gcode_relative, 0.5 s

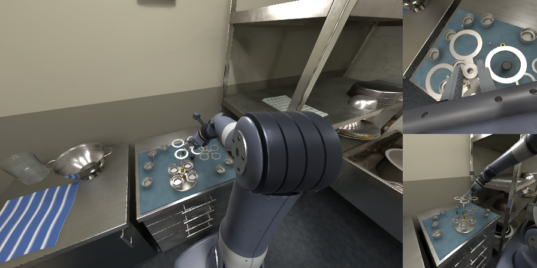R 498 -3 234, 52 47 -71, 67 -74 0, 25. Base. Camera 21 121 671, 73 -30 -61, -38 -93 0

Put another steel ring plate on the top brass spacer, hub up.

G91 G1 X-25.4 Y41.7 Z-11.9 A-0.2 B-0.1 C2.0 S15.6
